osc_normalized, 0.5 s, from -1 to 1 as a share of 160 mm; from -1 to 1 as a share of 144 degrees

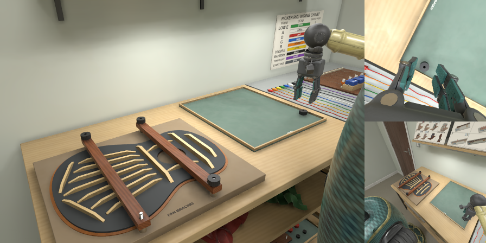R 486 -496 93, 0 2 -100, 100 7 0, 47. Base. Camera 63 554 501, 66 -60 -45, -68 -73 -2

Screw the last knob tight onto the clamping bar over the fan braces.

[0.006, -0.066, -0.130, -0.001, 0.000, 0.003, 0.17, 0.000, 0.000, 0.000]
